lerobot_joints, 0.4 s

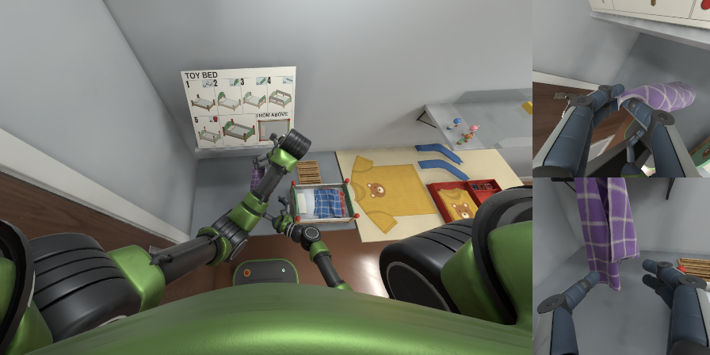R joints -14 -28 93 97 -44 -11, 410 -54 224, 91 29 -30, 30 -95 0, 59, tips 0 -39 146, 12 37 147, -12 37 147. L joints -42 22 95 -22 -104 139, 508 5 407, 12 73 -67, 44 -65 -62, 0, tips 0 5 146, 12 -4 147, -12 -5 146. Torso joints 836. Base. Camera 97 -5 1063, 47 -3 -88, -6 -100 0
{"right_j1.pos": -13.7, "right_j2.pos": -28.0, "right_j3.pos": 93.0, "right_j4.pos": 96.8, "right_j5.pos": -44.2, "right_j6.pos": -11.4, "right_grip.pos": 47, "right_thumb_x.pos": 0.0, "right_thumb_y.pos": -39.0, "right_thumb_z.pos": 145.5, "right_index_x.pos": 11.5, "right_index_y.pos": 37.1, "right_index_z.pos": 146.6, "right_middle_x.pos": -11.5, "right_middle_y.pos": 37.1, "right_middle_z.pos": 146.6, "left_j1.pos": -42.0, "left_j2.pos": 21.5, "left_j3.pos": 95.0, "left_j4.pos": -21.5, "left_j5.pos": -104.0, "left_j6.pos": 138.9, "left_grip.pos": 0, "left_thumb_x.pos": 0.0, "left_thumb_y.pos": 4.6, "left_thumb_z.pos": 145.7, "left_index_x.pos": 11.5, "left_index_y.pos": -4.3, "left_index_z.pos": 147.5, "left_middle_x.pos": -11.5, "left_middle_y.pos": -4.8, "left_middle_z.pos": 146.4, "t1.pos": 836.1, "forward.pos": 0.0, "left.pos": 0.0, "turn_left.pos": 0.0}

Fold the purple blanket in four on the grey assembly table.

{"right_j1.pos": -15.3, "right_j2.pos": -27.8, "right_j3.pos": 93.2, "right_j4.pos": 97.4, "right_j5.pos": -42.2, "right_j6.pos": -11.0, "right_grip.pos": 47, "right_thumb_x.pos": 0.0, "right_thumb_y.pos": -39.0, "right_thumb_z.pos": 145.9, "right_index_x.pos": 11.5, "right_index_y.pos": 37.4, "right_index_z.pos": 146.6, "right_middle_x.pos": -11.5, "right_middle_y.pos": 36.9, "right_middle_z.pos": 146.5, "left_j1.pos": -41.6, "left_j2.pos": 21.8, "left_j3.pos": 94.7, "left_j4.pos": -22.1, "left_j5.pos": -104.4, "left_j6.pos": 142.2, "left_grip.pos": 0, "left_thumb_x.pos": 0.0, "left_thumb_y.pos": -13.3, "left_thumb_z.pos": 136.7, "left_index_x.pos": 11.5, "left_index_y.pos": 11.1, "left_index_z.pos": 139.7, "left_middle_x.pos": -11.5, "left_middle_y.pos": 7.8, "left_middle_z.pos": 140.6, "t1.pos": 836.1, "forward.pos": 0.0, "left.pos": 0.0, "turn_left.pos": 0.0}
